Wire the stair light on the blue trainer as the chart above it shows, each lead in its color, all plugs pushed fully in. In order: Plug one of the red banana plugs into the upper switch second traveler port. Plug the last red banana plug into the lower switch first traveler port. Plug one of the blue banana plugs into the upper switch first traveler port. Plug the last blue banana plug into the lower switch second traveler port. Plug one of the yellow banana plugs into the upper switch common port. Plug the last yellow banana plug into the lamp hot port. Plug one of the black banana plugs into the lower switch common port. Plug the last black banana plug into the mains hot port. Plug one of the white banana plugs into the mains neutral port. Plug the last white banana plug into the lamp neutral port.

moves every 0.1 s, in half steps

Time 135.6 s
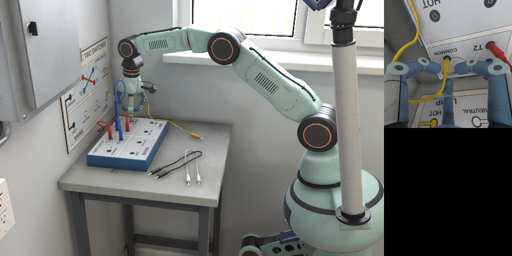C525 R447643598492599507420498440022t500481633i517510632m483510632e529570557

R500498504i496498500m504497500
Rt500504500i496498500m504497500
Ri496498500m504497500
Rt500503500i496498500m504498500
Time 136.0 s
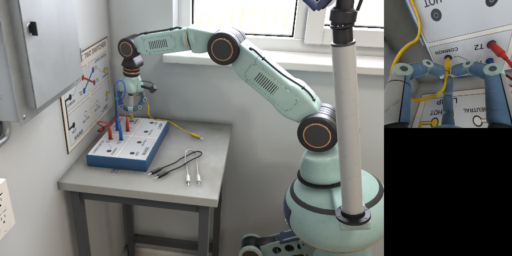C525 R447643599492599507420498440012t500486632i512507632m488507632e529571557

Rt500504500i496497500m504498500
Rt500504500i496497500m504498500
Rt500504500i496497500m504498500
Rt500499500i499500500m501499500
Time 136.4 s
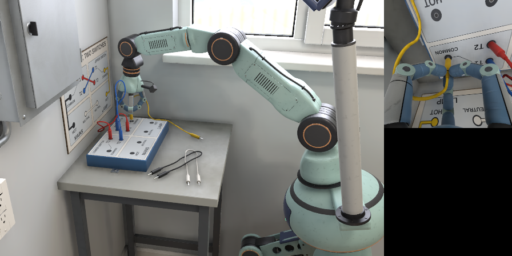C525 R447643599492599507420498440006t500489633i509505633m490506634e529571557

R501504498t500504497i495497496m506496495
R501506498i494497496m506496495
R501510498
R501514498t500505498m507496496
